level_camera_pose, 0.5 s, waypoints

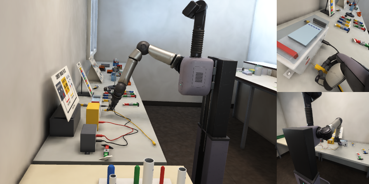R -176 532 1640, -40 86 -33, -3 34 94, 2, tips 15 28 90, 15 47 91, 6 38 53, -8 30 53. Base. Camera 568, 1 23 97, 100 -6 0
R456633660460586467497534594002t500500500i500500500m500500500r500500500 B500500500

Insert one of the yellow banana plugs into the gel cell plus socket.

R453633660460586467497534594001t501507498i501493496m500499501
